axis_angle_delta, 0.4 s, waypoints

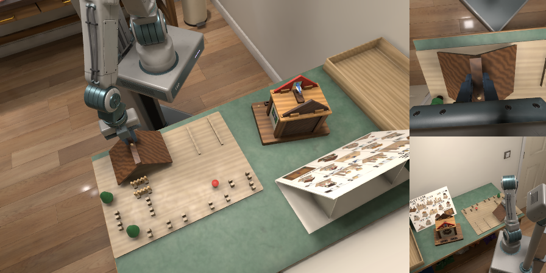R 156 -372 122, 0 0 -100, 68 73 0, 17. Base. Camera 583 -628 841, -24 43 -87, 92 39 -6

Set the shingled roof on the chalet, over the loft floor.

position: 3.8 2.9 4.7; rotation: -0.03 -0.04 -1.00 1.0; gripper: 0.0
base: 0.0 0.0 0.0
